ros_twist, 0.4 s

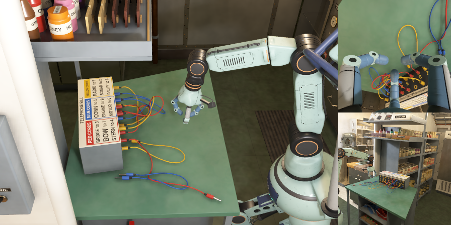R 417 -70 166, 13 -2 -99, 91 41 11, 28, tips 0 -22 133, 19 11 133, -19 11 133. Base. Camera 534 1001 1112, -4 -76 -65, -100 4 2

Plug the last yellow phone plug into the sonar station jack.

twist: {linear: {x: 0.001, y: 0.000, z: -0.092}, angular: {x: 0.00, y: 0.00, z: 0.00}}
gripper: {position: 0.028}
thumb: {thumb_x: 0.000, thumb_y: 0.000, thumb_z: 0.000}
index: {index_x: 0.000, index_y: 0.000, index_z: 0.000}
middle: {middle_x: 0.000, middle_y: 0.000, middle_z: 0.000}
cmd_vel: {linear: {x: 0.000, y: 0.000}, angular: {z: 0.000}}
